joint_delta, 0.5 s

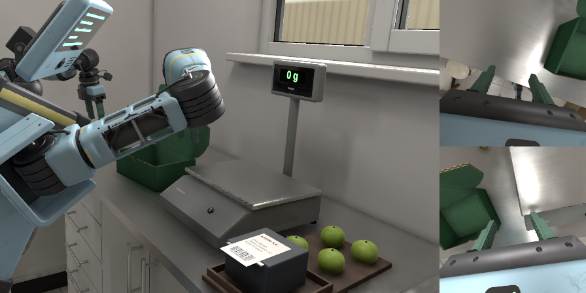R joints 150 35 -97 100 -72 94 -108, 506 -164 189, 16 -3 -99, -15 -99 0, 69. L joints 153 60 -99 115 -74 96 -125, 454 293 171, 17 0 -99, 0 -100 0, 69. Torso joints 380. Base. Camera -229 -1063 464, 67 70 -25, 73 -68 5

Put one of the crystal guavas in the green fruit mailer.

R513664483539478545392500
